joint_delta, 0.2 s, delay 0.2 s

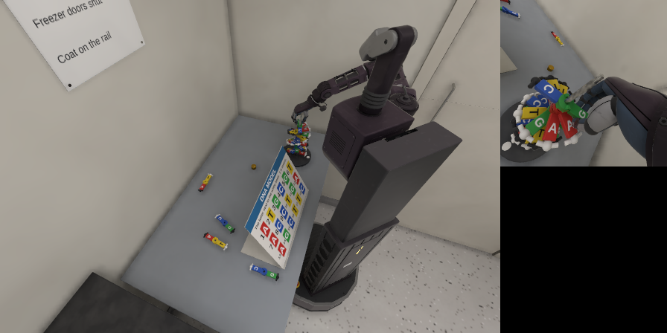R joints 95 43 -119 113 73 -29 17, 455 -54 984, 0 0 -100, 48 88 0, 18, tips 12 23 104, 19 53 106, 5 53 105, -9 36 47, -18 35 43. Torso joints 756. Base. Camera -345 513 1752, 62 -22 -76, -38 -92 -5

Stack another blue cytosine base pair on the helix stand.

R500500500500500500500513t501495500i500508500m500508500r500499505l500498504 B500500500
